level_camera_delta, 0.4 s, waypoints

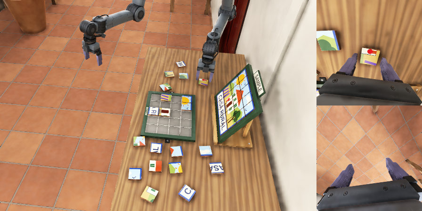R -355 928 1304, 0 100 0, 81 0 -58, 94. L 306 995 1239, 0 100 0, 97 0 -22, 67. Base. Camera 1873, 2 71 71, 100 -3 0

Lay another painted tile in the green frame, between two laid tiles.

R500500500 L501521500500499500460 B500500500
